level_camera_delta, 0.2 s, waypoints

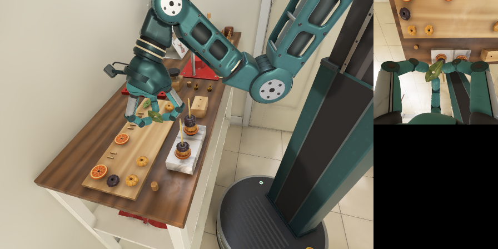R -94 333 380, 0 100 0, 74 0 68, 29, tips 0 -24 136, 19 11 135, -19 11 135. Base. Camera 1356, -5 69 73, 100 7 0

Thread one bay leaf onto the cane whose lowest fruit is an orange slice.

R534500507500500500486t500502499i498497499m500497499 B500500500
